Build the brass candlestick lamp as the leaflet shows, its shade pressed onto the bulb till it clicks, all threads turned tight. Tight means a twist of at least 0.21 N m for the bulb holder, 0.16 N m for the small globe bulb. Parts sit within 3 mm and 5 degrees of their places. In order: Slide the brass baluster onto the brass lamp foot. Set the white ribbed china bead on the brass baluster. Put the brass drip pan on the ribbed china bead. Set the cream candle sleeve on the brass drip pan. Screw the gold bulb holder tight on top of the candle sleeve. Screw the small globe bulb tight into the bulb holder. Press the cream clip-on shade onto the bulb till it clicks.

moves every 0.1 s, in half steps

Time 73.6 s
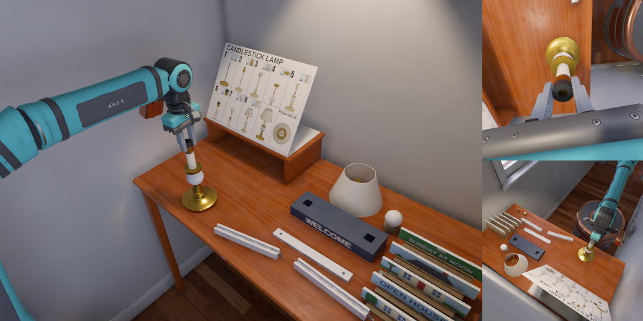C538 R443647461500600500432500427029

R498500499500622500500
R498500500500622500500
R500500500500622500500
R500500500502622500500
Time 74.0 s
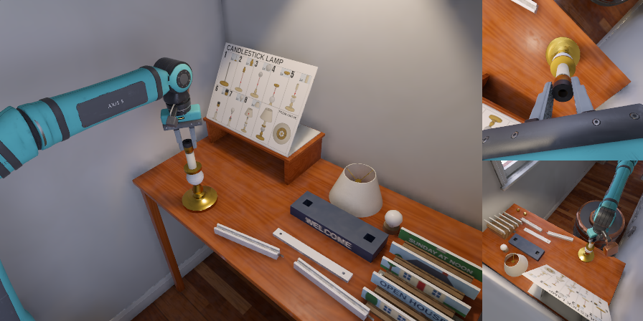C538 R443647461500600500400500495029

R500500500502622500500
R500500500502622500500
R500500500502622500500
R500500500502622500500
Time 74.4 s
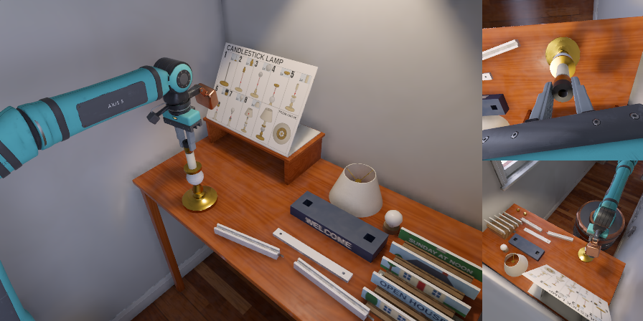C538 R443647461500600500425500567029

R500500500502622500500
R502500500502622500500
R502500500500622500500
R502500500500622500500
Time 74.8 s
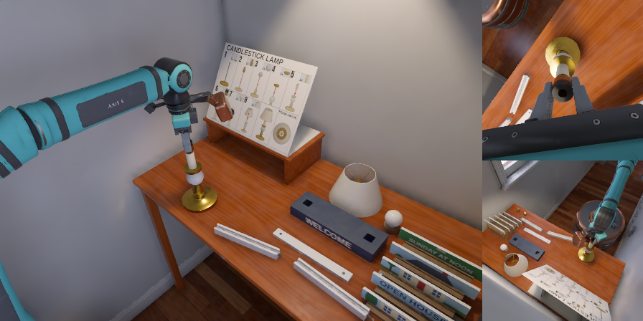C538 R443647461500600500493500600029

R501500498500622498500
R501500498500622498500
R501500498500622498500
R501500498500622500500
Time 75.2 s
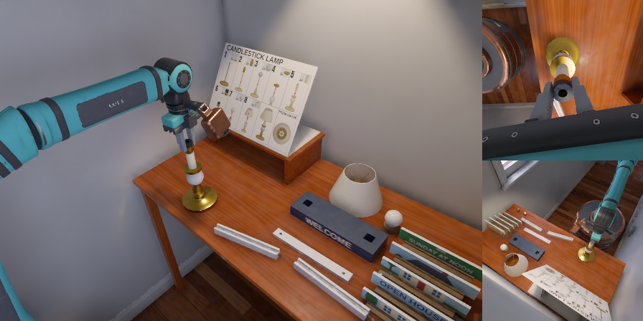C538 R443647462500600500565500576029

R501500498500622500500
R501500496500622500500
R501500496500622500500
R501500496500622500500
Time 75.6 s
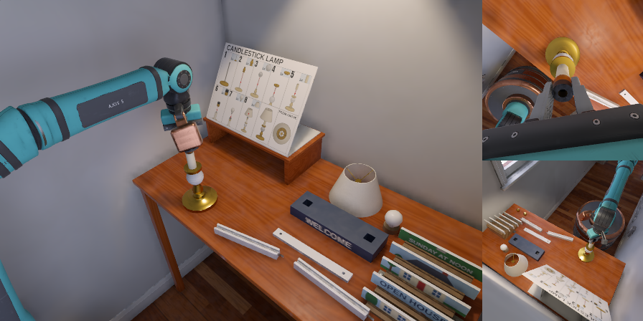C538 R443647462500600501600500509029

R501500496500614500500
R499500496500578500500
R499500496500538500500
hold
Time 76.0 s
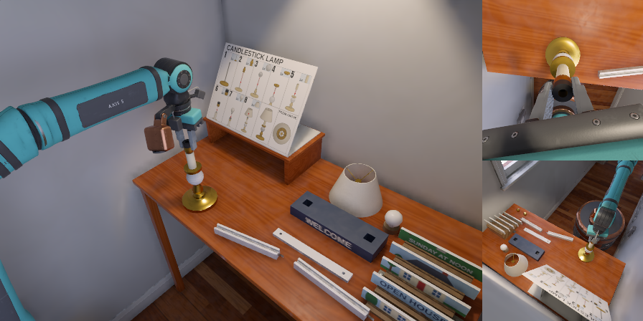C538 R443647462500600500590500457029

hold
hold
R500498498
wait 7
R499498496500498500511
R499498496500488500500
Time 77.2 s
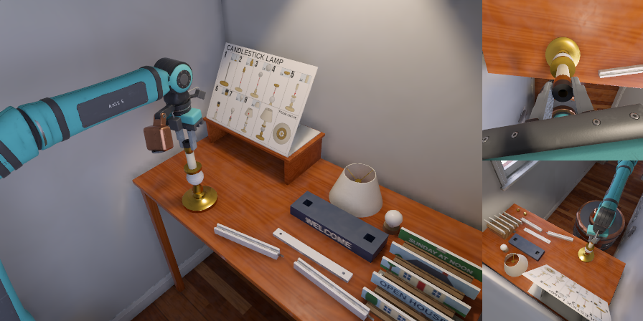C538 R443647462500600500590500456030

R499498496500448500500
R498498499500406500500
R498498499500378500500
R498496499500372498500
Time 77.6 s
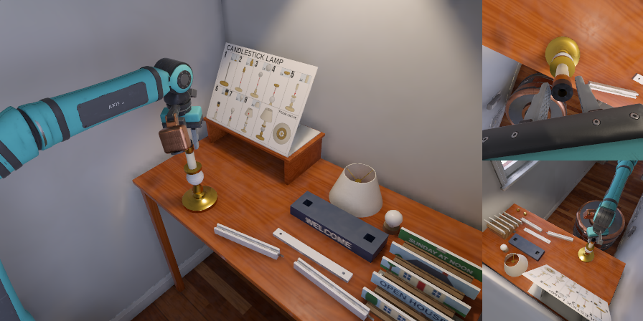C538 R443647461500600500600500493040

R500496498500370498500
R500496498500370498500
R500498498500370500500
R498498499500370500500
